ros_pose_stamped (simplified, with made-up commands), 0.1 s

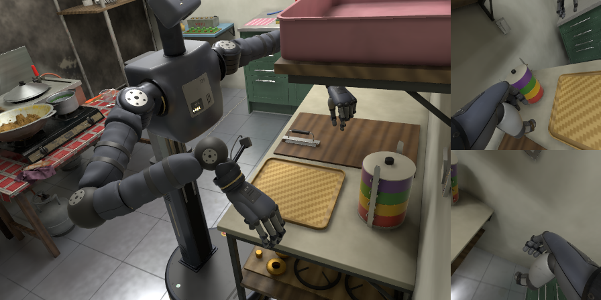R 539 -294 245, 0 0 -100, 100 0 0, 47, tips 15 16 124, 21 78 125, 4 79 125, -12 79 122, -28 81 109. L 497 267 219, 10 -17 -98, -76 62 -19, 21, tips 15 -21 124, 15 -72 126, 6 -43 74, -10 -40 66, -21 -39 60. Base. Camera 858 -731 833, -56 62 -55, 79 60 -14
right_pose: {position: {x: 0.5387, y: -0.2942, z: 0.2455}, orientation: {x: -0.707, y: -0.707, z: 0.000, w: 0.001}}
right_gripper: {position: 0.0474}
right_thumb: {thumb_x: 0.0152, thumb_y: 0.0159, thumb_z: 0.1241}
right_index: {index_x: 0.0210, index_y: 0.0780, index_z: 0.1252}
right_middle: {middle_x: 0.0040, middle_y: 0.0786, middle_z: 0.1251}
right_ring: {ring_x: -0.0124, ring_y: 0.0792, ring_z: 0.1217}
right_little: {little_x: -0.0275, little_y: 0.0807, little_z: 0.1094}
left_pose: {position: {x: 0.4971, y: 0.2672, z: 0.2186}, orientation: {x: -0.425, y: 0.900, z: -0.099, w: 0.011}}
left_gripper: {position: 0.0214}
left_thumb: {thumb_x: 0.0146, thumb_y: -0.0211, thumb_z: 0.1244}
left_index: {index_x: 0.0152, index_y: -0.0721, index_z: 0.1259}
left_middle: {middle_x: 0.0062, middle_y: -0.0431, middle_z: 0.0737}
left_ring: {ring_x: -0.0097, ring_y: -0.0400, ring_z: 0.0661}
left_little: {little_x: -0.0213, little_y: -0.0393, little_z: 0.0598}
base: {forward: 0.0000, left: 0.0000, turn_left: 0.000}

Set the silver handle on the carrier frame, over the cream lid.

right_pose: {position: {x: 0.5388, y: -0.2945, z: 0.2453}, orientation: {x: -0.707, y: -0.707, z: 0.000, w: 0.000}}
right_gripper: {position: 0.0477}
right_thumb: {thumb_x: 0.0153, thumb_y: 0.0156, thumb_z: 0.1241}
right_index: {index_x: 0.0210, index_y: 0.0781, index_z: 0.1252}
right_middle: {middle_x: 0.0041, middle_y: 0.0786, middle_z: 0.1249}
right_ring: {ring_x: -0.0125, ring_y: 0.0790, ring_z: 0.1217}
right_little: {little_x: -0.0275, little_y: 0.0806, little_z: 0.1094}
left_pose: {position: {x: 0.4546, y: 0.2948, z: 0.1965}, orientation: {x: -0.357, y: 0.927, z: -0.118, w: 0.007}}
left_gripper: {position: 0.0212}
left_thumb: {thumb_x: 0.0147, thumb_y: -0.0212, thumb_z: 0.1244}
left_index: {index_x: 0.0150, index_y: -0.0719, index_z: 0.1259}
left_middle: {middle_x: 0.0062, middle_y: -0.0432, middle_z: 0.0739}
left_ring: {ring_x: -0.0097, ring_y: -0.0401, ring_z: 0.0656}
left_little: {little_x: -0.0212, little_y: -0.0393, little_z: 0.0599}
